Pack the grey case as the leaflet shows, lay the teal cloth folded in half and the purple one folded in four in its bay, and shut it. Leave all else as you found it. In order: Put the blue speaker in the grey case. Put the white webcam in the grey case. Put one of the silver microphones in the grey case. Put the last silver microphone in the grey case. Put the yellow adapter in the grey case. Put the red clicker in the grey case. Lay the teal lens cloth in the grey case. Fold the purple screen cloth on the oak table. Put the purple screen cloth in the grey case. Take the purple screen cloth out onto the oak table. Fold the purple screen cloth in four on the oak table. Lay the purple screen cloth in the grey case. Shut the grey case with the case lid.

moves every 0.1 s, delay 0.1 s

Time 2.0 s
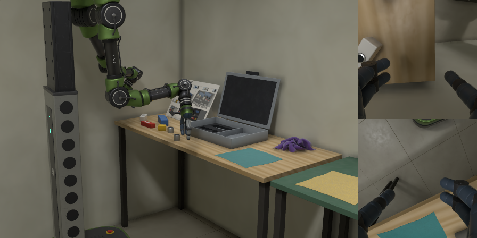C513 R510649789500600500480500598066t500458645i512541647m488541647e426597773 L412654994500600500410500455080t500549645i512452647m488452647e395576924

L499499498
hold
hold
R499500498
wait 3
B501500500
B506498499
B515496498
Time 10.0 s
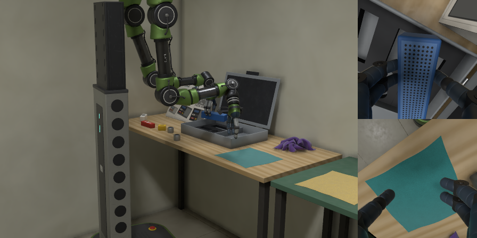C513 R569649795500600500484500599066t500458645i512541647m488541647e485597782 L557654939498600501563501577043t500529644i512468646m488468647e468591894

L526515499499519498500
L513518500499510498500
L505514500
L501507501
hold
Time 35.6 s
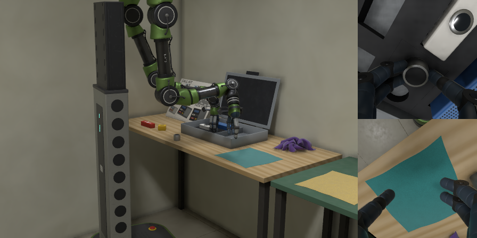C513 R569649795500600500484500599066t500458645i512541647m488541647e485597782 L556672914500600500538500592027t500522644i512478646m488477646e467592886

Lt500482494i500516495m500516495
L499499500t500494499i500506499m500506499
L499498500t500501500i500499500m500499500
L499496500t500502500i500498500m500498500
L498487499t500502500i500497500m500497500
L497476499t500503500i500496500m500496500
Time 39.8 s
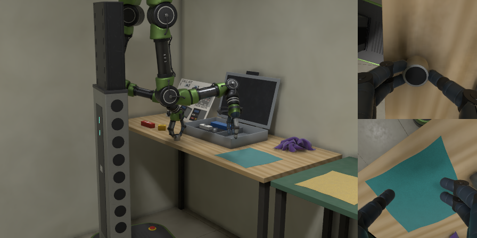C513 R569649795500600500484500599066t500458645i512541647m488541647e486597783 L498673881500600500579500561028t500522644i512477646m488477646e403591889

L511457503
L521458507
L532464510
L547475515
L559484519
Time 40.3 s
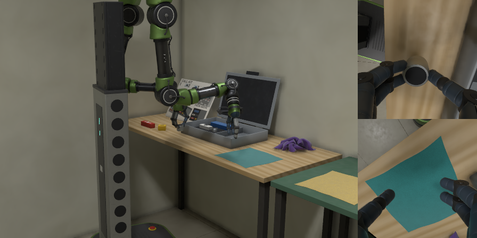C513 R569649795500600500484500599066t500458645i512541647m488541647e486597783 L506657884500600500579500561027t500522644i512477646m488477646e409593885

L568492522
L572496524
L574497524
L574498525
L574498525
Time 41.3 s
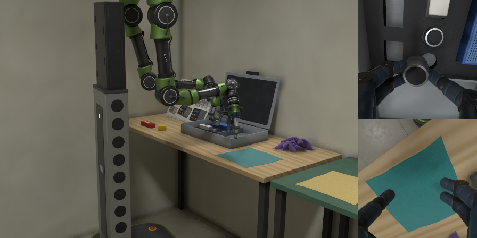C513 R569649795500600500484500599066t500458645i512541647m488541647e485597782 L561657901499600500579500561027t500522644i512477646m488477646e462593884

L510525503
L504524502
L501517500
L500509500
hold
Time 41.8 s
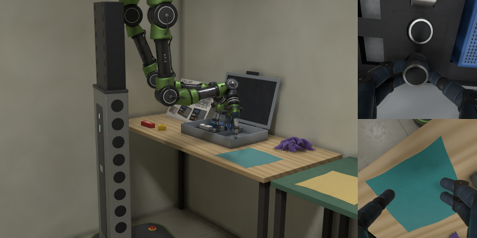C513 R569649795500600500484500599066t500458645i512541647m488541647e485597782 L565666903500600500579500561027t500522644i512477646m488477646e467592884

L499500500
hold
hold
L499500500
L499502499
L499504499
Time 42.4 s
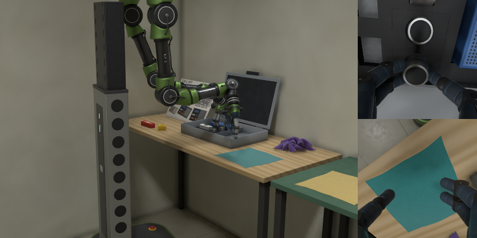C513 R569649795500600500484500599066t500458645i512541647m488541647e485597782 L565667903500600500579500561027t500522644i512477646m488477646e467592884

L499505499
L499506499
L499506500t500477491m500521492
L499506500
L498506500
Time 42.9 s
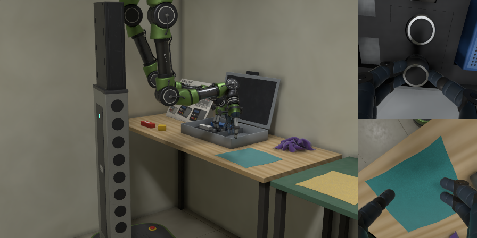C513 R569649795500600500484500599066t500458645i512541647m488541647e485597782 L565670902500600500579500561027t500522644i512477646m488477646e468591884

L499506500
L499506500
L499506500
L499505500
L499503500
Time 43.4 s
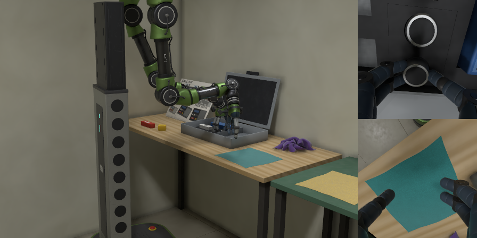C513 R569649795500600500484500599066t500458645i512541647m488541647e485597782 L565672903500600500579500561027t500522644i512477646m488478646e469591884

L499502500
hold
hold
hold
L498501500t500488496i500511497m500511497
L498500500t500500499i500501500m500501500
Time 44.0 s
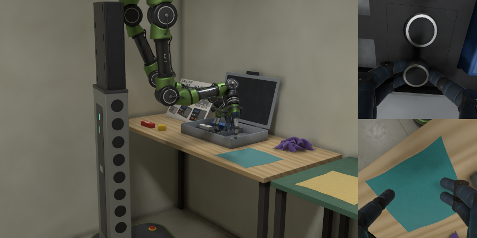C513 R569649795500600500484500599066t500458645i512541647m488541647e485597783 L565672903500600500579500561028t500523644i512478646m488478646e469591884

L498499500t500501500i500499500m500499500
L499496500t500502500i500497500m500497500
L498486500t500502500i500496500m500496500
L497474500500499500500t500508500i500491500m500491500
L494463502500495500500t500518501i500483500m500483500
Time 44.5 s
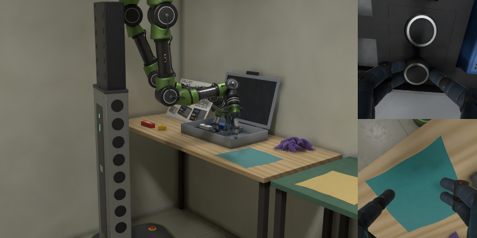C513 R569649795500600500484500599066t500458645i512541647m488541647e485597782 L565669903500600500579500561038t500528644i512473646m488473646e467592884

L490458505500490500500t500521501i500480500m500480500
L482461511500480500500t500516501i500484500
L473468516500470500500m500491500
L462479523500457500500
L454488528500447500500
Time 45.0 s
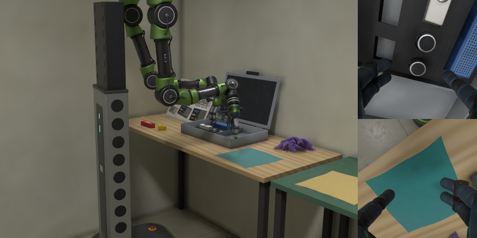C513 R569649795500600500484500599066t500458645i512541647m488541647e485597782 L557655907501600500556500583078t500548645i512453646m488453646e461594884

L449495532500441501500
L446498534500438501500
L445499535500437501500
L445499534501436501500
L445500534501436501500
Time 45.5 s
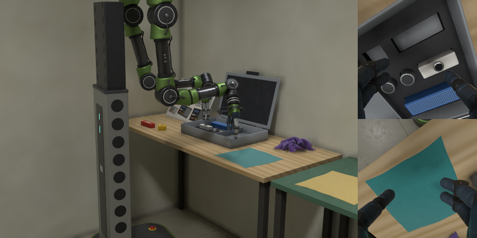C513 R569649795500600500484500599066t500458645i512541647m488541647e485597783 L536653921501600499474501597079t500549645i512452646m488452646e455595886

L445499534501437500500
L444499534501442493500
L442500533503446486500
L441500532505448481500
L442500532505447479500
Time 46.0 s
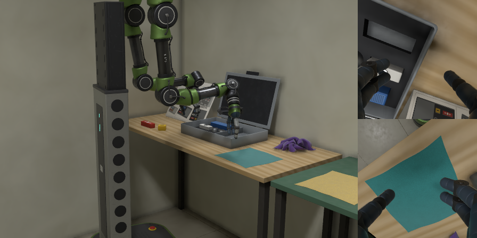C513 R569649795500600500484500599066t500458645i512541647m488541647e485597782 L514653935513599506412509546079t500549645i512452646m488452646e444597886

L443499531504444478500
L445500530502442479500
L453500526501448483500
L462500521499455487500
L469499518499462489500
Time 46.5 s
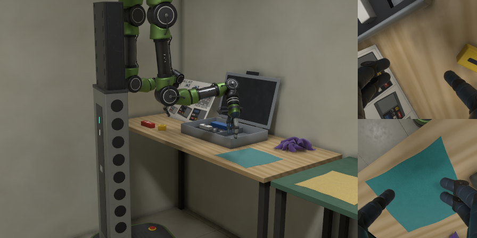C513 R569649795500600500484500599066t500458645i512541647m488541647e485597783 L493653947528593525409534475079t500549645i512452646m488452646e431597877

L471499516498465490500
L472499516498465490500
L472500515497464491500
L473500515497464491500
L473499515496464491500
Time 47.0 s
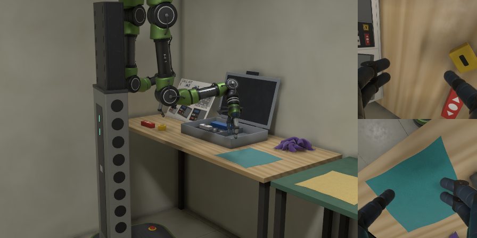C513 R569649795500600500484500599066t500458645i512541647m488541647e485597783 L482653954525590536439544434079t500549645i512452646m488452646e430597874

L473499516496464491500
L473499516495464492500
L473499516494464492500
L473499516494464492500
L473499516494465492500
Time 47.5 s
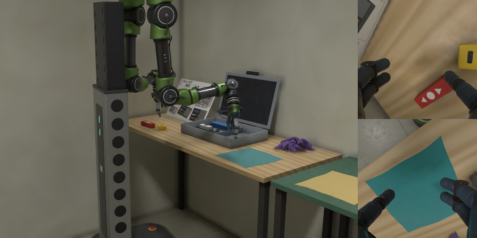C513 R569649795500600500484500599066t500458645i512541647m488541647e485597783 L471653961516590540486542410079t500549645i512452646m488452646e432597874

L473500516493466493500
L473500516492466493500
L472499518491464493500
L465499523489457492500
L459499526486452492500
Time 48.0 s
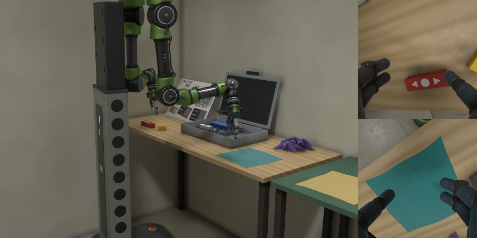C513 R569649795500600500484500599066t500458645i512541647m488541647e485597783 L459653968505594535538530412079t500549645i512452646m488452646e435597879

L466499521488462493500
hold
hold
hold
hold
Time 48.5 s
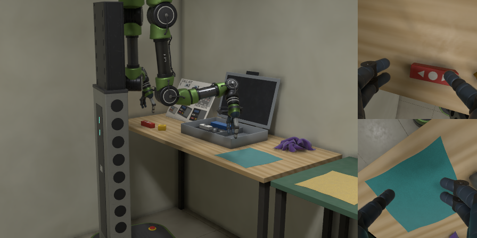C513 R569649795500600500484500599066t500458645i512541647m488541647e485597783 L450653974501597525566518427079t500549645i512452646m488452646e435597886

hold
L499499499
L496499502499497500500
L482499511493483498500
L466499522486467496500
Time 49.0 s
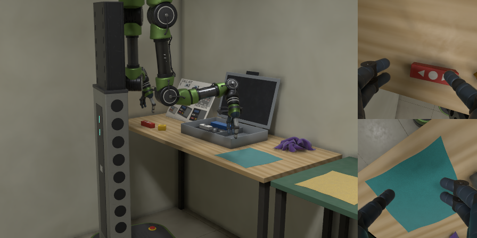C513 R569649795500600500484500599066t500458645i512541647m488541647e485597783 L449653974500597524570517430079t500549645i512452646m488452646e435597887

L455499530481458495500
L452499531480458495500
L459498526485464496500
L469498518492471498500
L482498509497481499500
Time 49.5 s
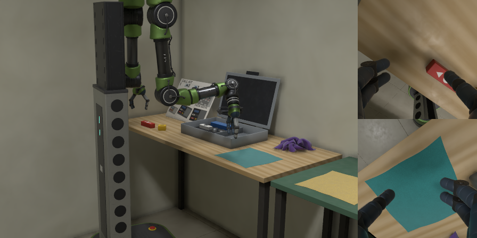C513 R569649795500600500484500599066t500458645i512541647m488541647e485597783 L432653985500600500597500475079t500549645i512452646m488452646e431594904

hold
hold
hold
hold
hold
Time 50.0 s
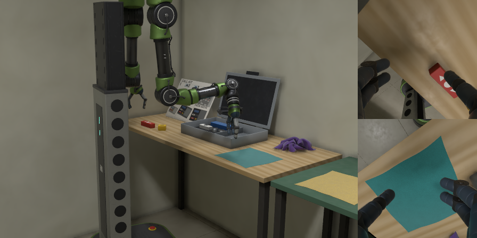C513 R569649795500600500484500599066t500458645i512541647m488541647e485597783 L430653986500600500599499483079t500549645i512452646m488452646e430594905

B501497500
B504489500
B509477501
B514465501
B517456501
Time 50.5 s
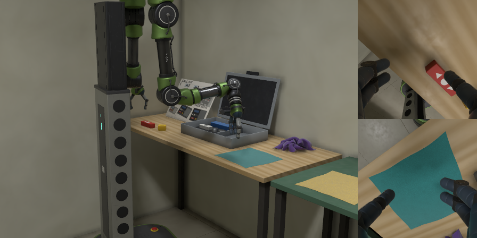C513 R575648789500600499484501599066t500458645i512541647m488541647e493597776 L436653980501600499599499483079t500549645i512452646m488452646e437594897

B520448501
B522443502
B523442502
B523443502
B521446502
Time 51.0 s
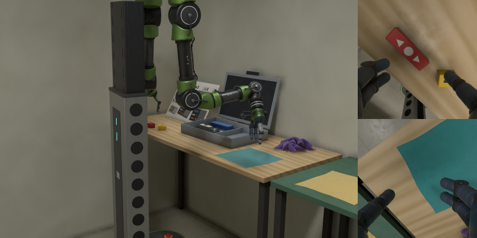C513 R600649766500600500483500599066t500458645i512541647m488541647e516597754 L459653956500600500599500484079t500549645i512452646m488452646e460594875

B519451502
B516460501
B512470500
L497501501500500500500 B507481500
hold
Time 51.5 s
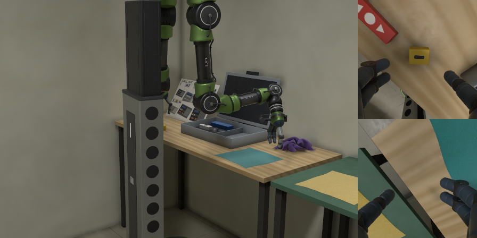C513 R615649751499600500483500599066t500458645i512541647m488541647e531597739 L474652941500600500599500484079t500549645i512452646m488452646e475594860

hold
hold
hold
L502499498
hold
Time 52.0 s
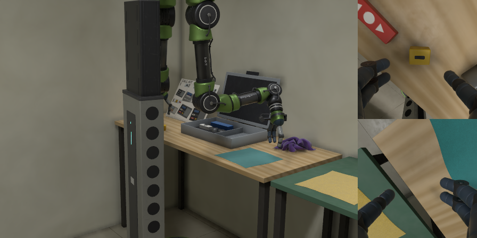C513 R614649753500600500483500599066t500458645i512541647m488541647e531597739 L473653942500600500599500484079t500549645i512452646m488452646e475594860

hold
hold
hold
hold
hold
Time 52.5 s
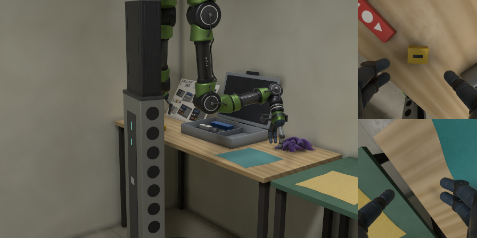C513 R615649752500600500483500599066t500458645i512541647m488541647e531597739 L473653942500600500599500484079t500549645i512452646m488452646e475594860

hold
hold
L500506497
L500514497
L499523497
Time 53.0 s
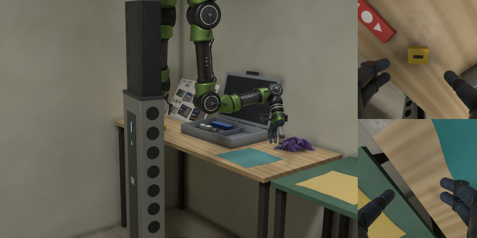C513 R615649752500600500483500599066t500458645i512541647m488541647e531597739 L474655941500600500599500484079t500549645i512452646m488452646e475594860

L499526498
L499526499
L500522499
L500515499
hold
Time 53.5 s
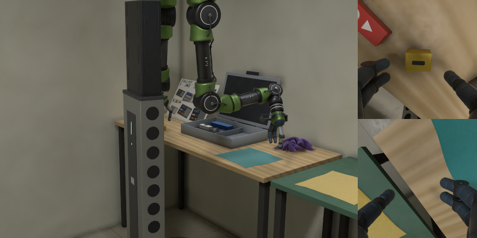C513 R615649752500600500483500599066t500458645i512541647m488541647e531597739 L474665941500600500599500484079t500549645i512452646m488452646e474594861

hold
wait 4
L500499498
hold
hold
hold
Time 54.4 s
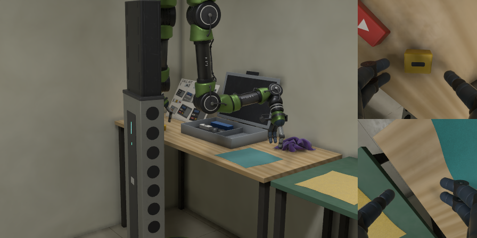C513 R615649752500600500483500599066t500458645i512541647m488541647e531597739 L474665941500600500599500484079t500549645i512452646m488452646e475594861

L501508499500497500500t500496500i500505500m500505500
L502516499500495500500t500488500i500512500m500513500
L502523498500495500500t500488500i500512500
L501523499t500488500i500512500m500512500
L501516499500498500500t500489500i500512500m500511500
L500508499t500493499i500505500m500505500
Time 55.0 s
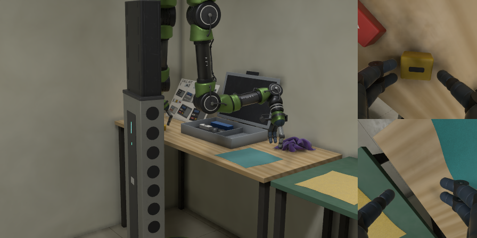C513 R615649752500600500483500599066t500458645i512541647m488541647e531597739 L474673941500600500599500489052t500535646i512465646m488466646e474594862

Lt500499500i500502500
Lt500490498i500507499m500507499
Lt500480494i500516496m500515496
L500498499t500471490i500522494m500522494
L500488499t500473490i500522494m500522494
L501475498t500473491i500523494m500523494
